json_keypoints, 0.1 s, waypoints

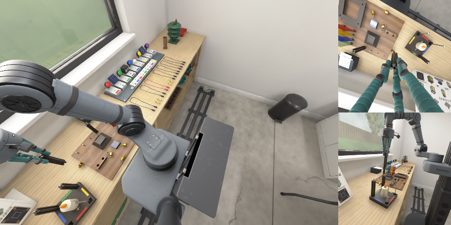R 488 233 308, 1 -1 -100, -93 37 -1, 23. Base. Camera -31 107 839, 23 -48 -85, -90 -43 0
{"arm": {"points": [487.5, 233.8, 427.6, 507.9, 224.9, 307.8, 468.5, 240.8, 307.4]}, "base": [0.0, 0.0, 0.000]}

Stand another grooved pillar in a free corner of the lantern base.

{"arm": {"points": [469.6, 260.7, 433.2, 480.3, 258.4, 313.3, 460.7, 262.3, 313.1]}, "base": [0.1, 0.5, 0.000]}
